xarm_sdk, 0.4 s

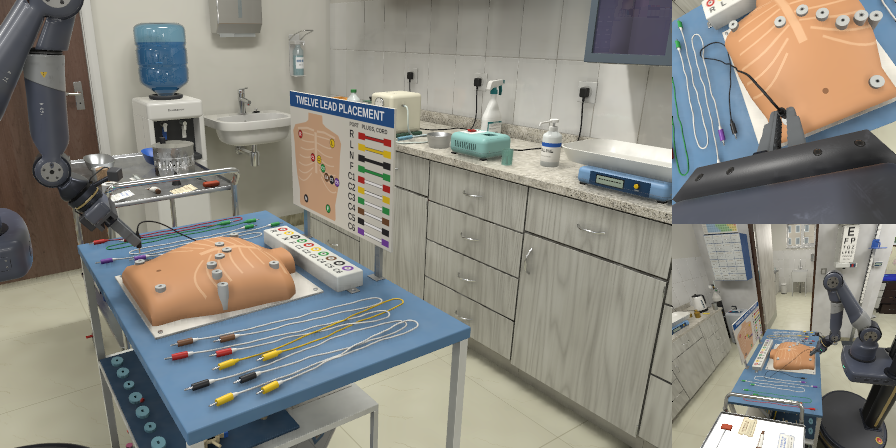R 375 -50 122, 61 -10 -79, -16 -99 0, 11. Base. Camera 103 -1300 563, 51 79 -32, 84 -55 -1
arm.set_servo_cartesian([375.1, -49.7, 122.4, 179.9, -38.1, -9.1])
arm.set_gripper_position(82)
base.move(0.0, 0.0, 0.0)

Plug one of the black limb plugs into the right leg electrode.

arm.set_servo_cartesian([372.0, -47.0, 103.5, 179.9, -38.1, -9.1])
arm.set_gripper_position(0)
base.move(0.0, 0.1, 0.0)
